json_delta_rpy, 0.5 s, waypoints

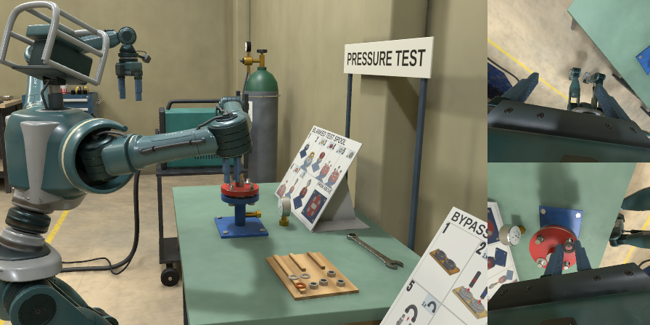R 442 -227 165, 1 0 -100, -98 19 -1, 22. L 391 284 378, 0 0 -100, 0 -100 0, 110. Base. Camera -413 -1280 499, 64 74 -21, 76 -65 0

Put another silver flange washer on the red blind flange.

{"right": {"position": {"x": -0.2, "y": 0.1, "z": -11.1}, "grip": 0.14}, "base": {"forward": -0.1, "left": -0.1, "turn_left": 0.0}}
